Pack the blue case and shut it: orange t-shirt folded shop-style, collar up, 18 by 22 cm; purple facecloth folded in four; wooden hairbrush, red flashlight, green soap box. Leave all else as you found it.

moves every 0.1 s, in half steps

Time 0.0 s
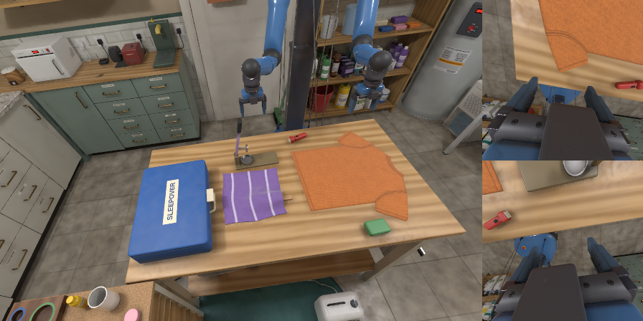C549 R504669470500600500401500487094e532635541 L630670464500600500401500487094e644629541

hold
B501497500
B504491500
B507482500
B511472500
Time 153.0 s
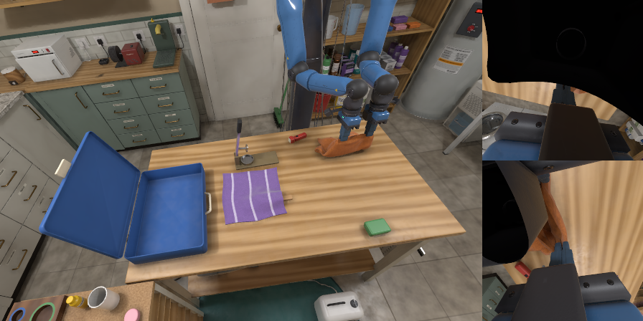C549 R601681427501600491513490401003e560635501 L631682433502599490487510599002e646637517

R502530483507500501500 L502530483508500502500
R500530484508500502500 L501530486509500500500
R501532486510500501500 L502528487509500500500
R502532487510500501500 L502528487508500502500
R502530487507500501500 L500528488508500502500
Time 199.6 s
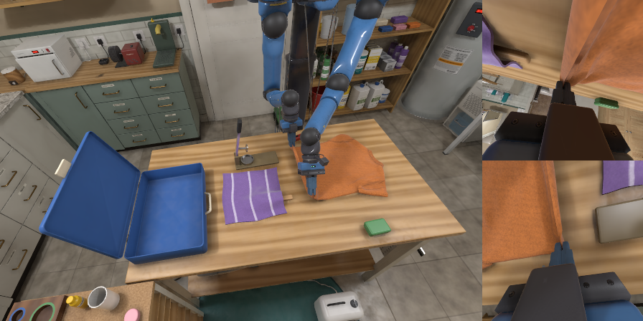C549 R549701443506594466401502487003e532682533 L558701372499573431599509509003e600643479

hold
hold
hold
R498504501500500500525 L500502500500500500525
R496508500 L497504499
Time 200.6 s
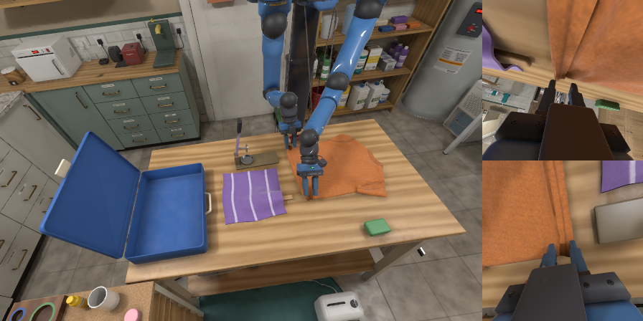C549 R548703443507594466401502487028e532682534 L557702372500573431599509509028e599642478

hold
R500496500 L500496500
R500488500e500488500 L500488500e500490500
R500476500e500474500 L501476502e500474500
R500466500e500462500 L501464502e500462500
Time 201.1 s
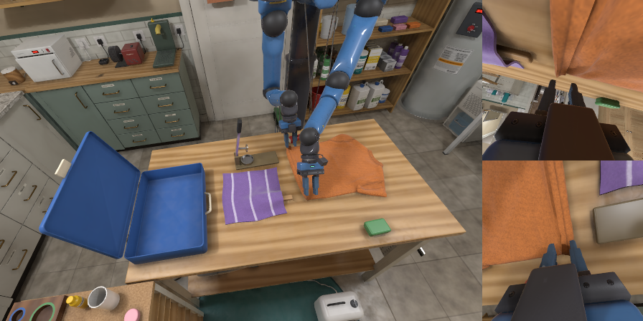C549 R548700443507594466401502487028e532680534 L557699372499573431599509509028e599639478

R500456500e499460498 L501456502e500460500
R501446502e502460495 L500448500e502464503
R500452500e500462496 L500452500e501466502
R500460500e499462498 L500458500e501464502
R500462500e500460500 L500460500e500462500
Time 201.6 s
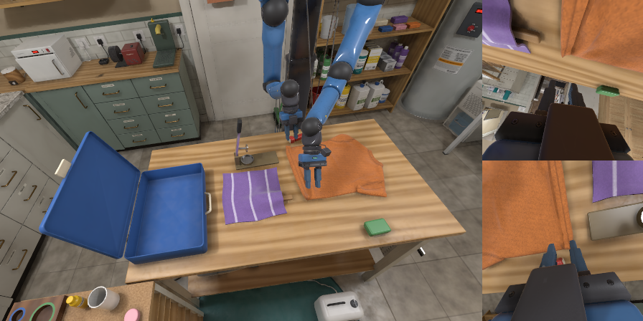C549 R548687443507594466401502487028e532669533 L557686372499573431599509509028e600629479

R500462500e501460502 L500462500e500460500
R500462500e500460500 L500462500e500460500
R501460502e500460500 L500460500e500462500
R500460500e500460500 L500458500e500462500
R500460500e500460500 L501460502e500460500
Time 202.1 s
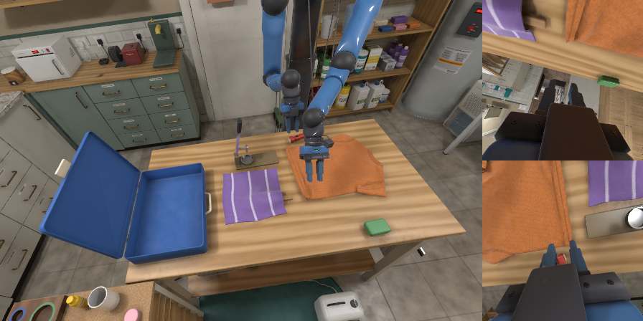C549 R548676443507594466401502487028e532658533 L557675372499573431599509509028e600618479

R500460500e500458500 L501460502e500460500
R500460500e501458502 L498460501e500458500
R501460502e499460503 L498460501e499458498
R501460502e500460500 L500458500e500460500
R500464500e499460503 L500464500e499458498
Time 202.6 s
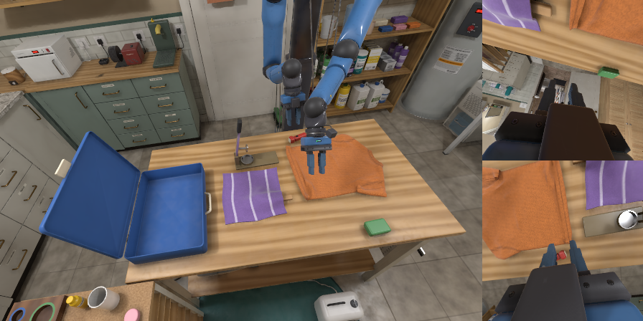C549 R548665443507594466401502487028e532646533 L557664372499573431599509509028e600606479

R500474500e499460507 L500474500e498454497
R500486500e498476505 L500486500e499472498
hold
hold
R500498500
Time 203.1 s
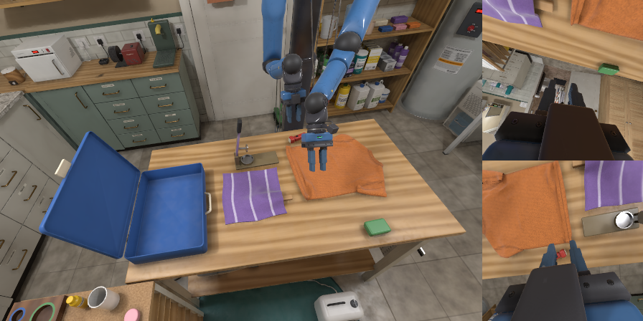C549 R548662443507594466401502487028e532641534 L557661372499573431599509509028e599600478

hold
R500498500500500500497
R502504499 L512500509502496503500
R503516498503500501500 L530504520507488508500
R505524497504500503500 L540508530511482512500
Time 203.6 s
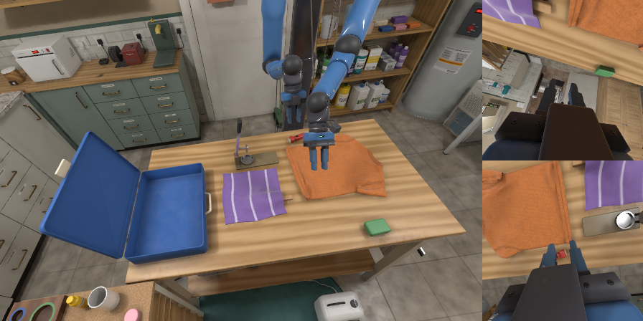C549 R548664443506594467401502487028e532641534 L560662374500574433598512514028e602605481

R506524494504500503500 L541508532511482512500
R507524492504500503500 L543512535511484512500
R507524487504500503496 L543512540511482512500
R506524485504500503500 L541514541511482512500
R506524483503500501500 L541514544511482512500
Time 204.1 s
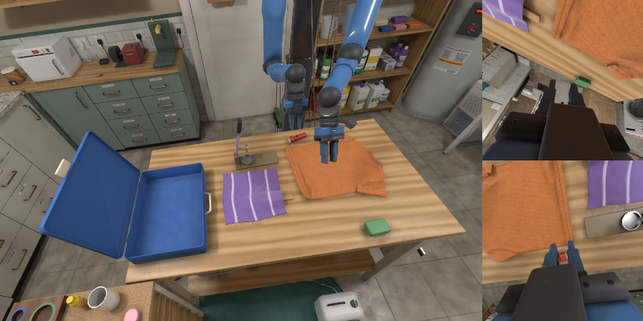C549 R550671440504595471401500487021e533641531 L572665385501581442592521532028e610617489

R507526480503500501500 L543516544510482510500
R507526480503500501496 L544516546510482510503
R508526473503500501500 L545518551513480511500
R509528463503500501500 L547518554513478511500
R512530452503500501500 L550520559515474510500
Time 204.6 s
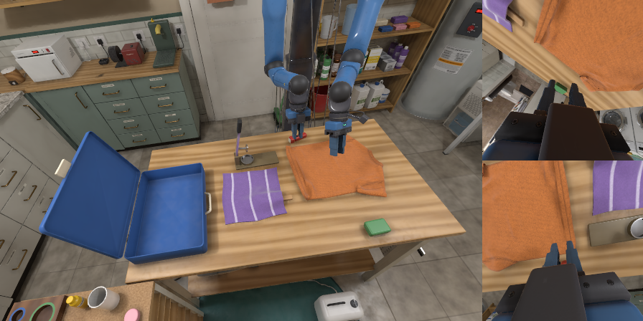C549 R552679432503596473401500487017e534641524 L584669398502587451582526551031e618627498

R512530445503500501497 L552524565515472510500
R513530438 L556528572515472510500
R514532435 L556530579517472509500
R513532433502500499500 L554530580517470509500
R513530433502500499496 L551532579515470510503
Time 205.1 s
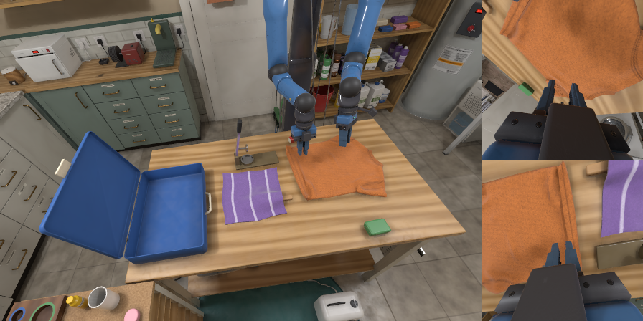C549 R556688415503597476401500487014e538639507 L599677419505594466562524574031e627635512

R512528436 L547532575515472510500
R511528439501500502500 L542530570515472510500
R511526446 L534530564515472510500
R510526453500500500500 L525528557514472508500
R507524464502500499500 L522526552515470506500
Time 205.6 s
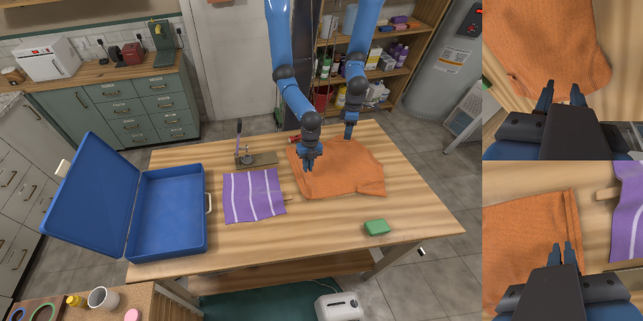C549 R559696399503597477401500487010e541632490 L610685438503598479537518591034e634639525

R505522472502500499503 L519526549514470504500
R505520476 L518524547512470505500
R504518479 L517524546512470505500
R504518482500500500500 L515524542511470503500
R505518484501500502503 L513524539511472503503
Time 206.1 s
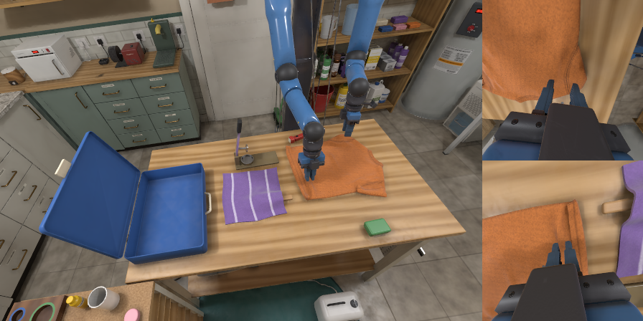C549 R560702392503598478401500487013e543627481 L614692450503600492508508599034e637641531

R505516488501500502495 L508524535512472505500
R502514492 L503524533512470505500
R500510496 L500518525509478504500
R500504500
L501500502500498500500
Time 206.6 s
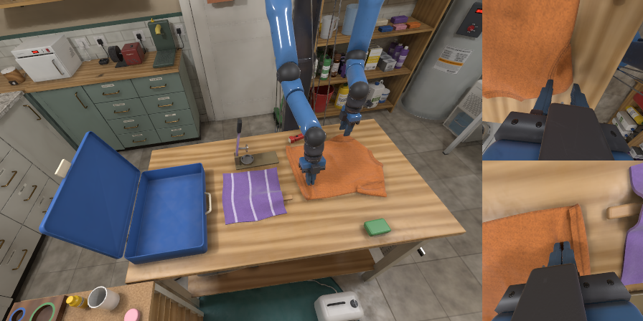C549 R561706390502598479401499487006e544625477 L616697457500600500487500599037e638641534

L500498500
hold
hold
R500500500502500499500
R500504500
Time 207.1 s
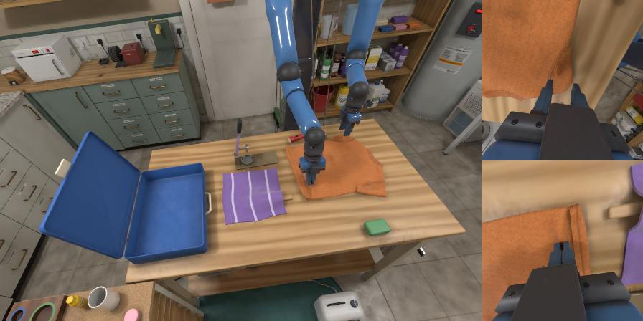C549 R561706390503598480401500487006e544624477 L616697457500600500487500599037e638641534

R500508500
R500510500500502500500
R498510501
hold
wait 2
R501500502
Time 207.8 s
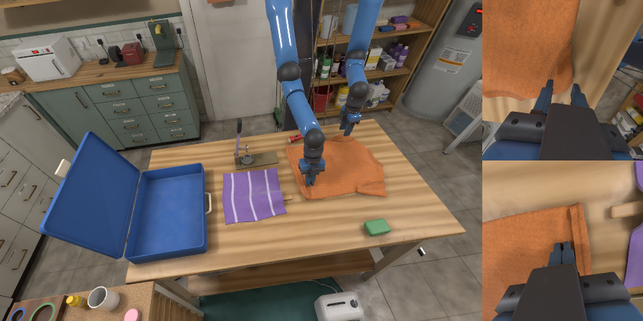C549 R561708390503598480401500488006e544623476 L616697457500600500487500599037e638641534

R500502500
R500504500
hold
R500502500
hold
R500502500
hold
R500502500500500500510
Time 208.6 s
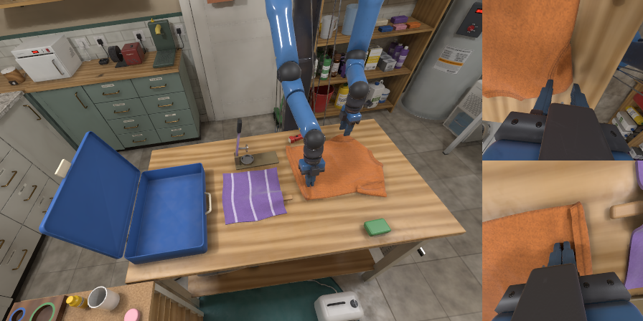C549 R561709390503598480401500488006e544623475 L616697458500600500487500599037e638641534

R495502498
R490502499500500500520
R488502500
R488502500500500500521
R488502500
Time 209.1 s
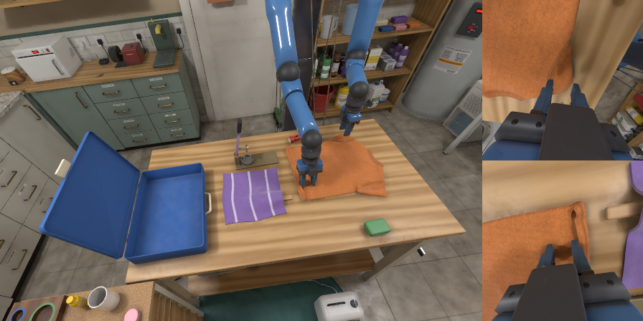C549 R558709389503598479401500488035e543623475 L616697457500600500487500599037e638641534

R488502500500500500511
R488502500
R487504498500500500510
R487504498
R488504500500500500510
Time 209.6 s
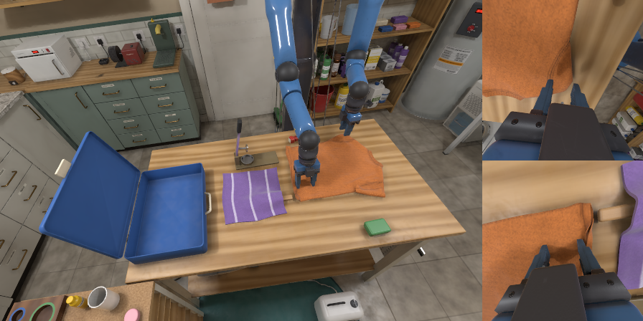C549 R555709389503598479401500488063e542623475 L616697458500600500487500599037e638641534

R487504501
R487504501502500499510
R488504500
R488504500
hold
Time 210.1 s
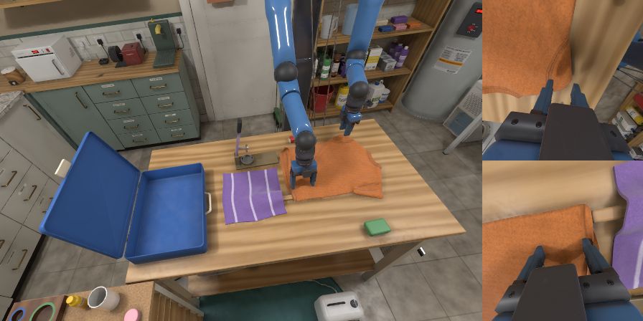C549 R552709389503598480401500488075e541623474 L616697458500600500487500599037e638641534

R496506500
hold
hold
hold
R501492502500500500493
R503484505501498502490
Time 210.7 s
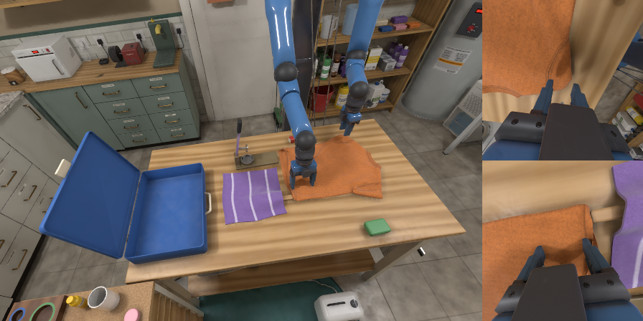C549 R552709389503598480401500488075e541623475 L616697458500600500487500599037e638641534

R505482509503498501490
R506484515
R510488522504500500483
R511494533507500501471
R510496542507500501500
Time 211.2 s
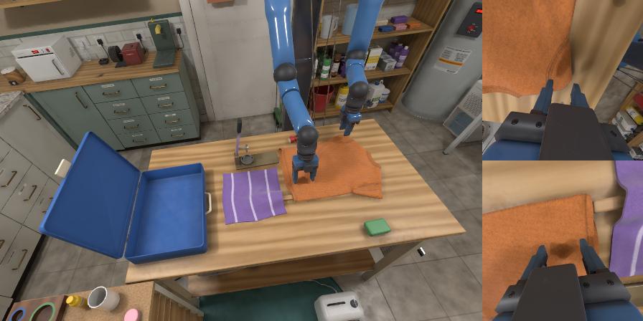C549 R554705394502599484401500487066e541627480 L616697457500600500487500599037e638641534

R512498553508500502460
R510498559508500502460
R507498561509500500461
R503498558509500500500
R502500552508500502486
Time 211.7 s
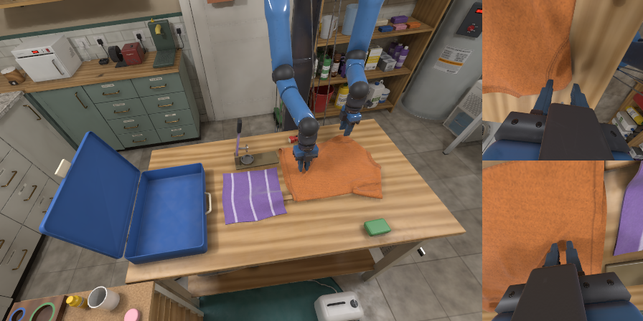C549 R557704410501600491401500487014e540633492 L616697457500600500487500599037e638641534

R496506546508500502500
R491514542507500501500
R489518538507500501500
R489518534507500501500
R488512523507500501500
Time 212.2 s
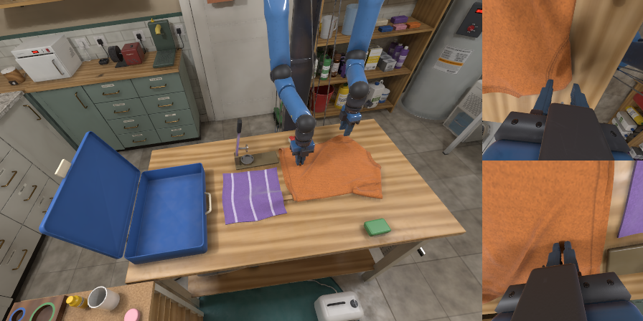C549 R555708421500600498401500487010e539636500 L616697457500600500487500599037e638641534

R485506513504500500503
R479504507
R473504506
R470502503
R469500502500500500495
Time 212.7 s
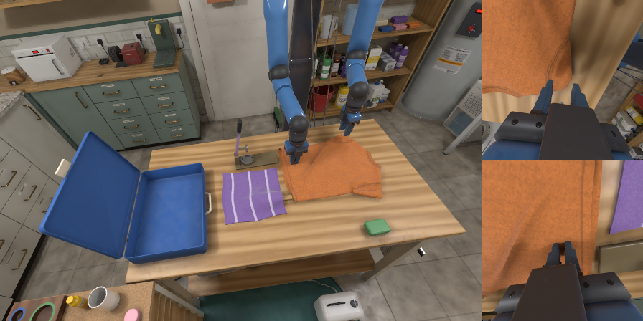C549 R548709423500600500401500487013e537637501 L616697457500600500487500599037e638641534

R470498501
R473498501500500500494
R475500500
R475500500
R475500500501500502504
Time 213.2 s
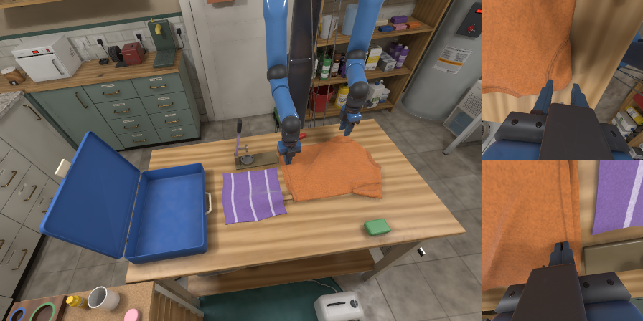C549 R541709423501600500401501487004e535637502 L616697457500600500487500599037e638641534

R477500499
R486500499
hold
hold
L500500500
hold
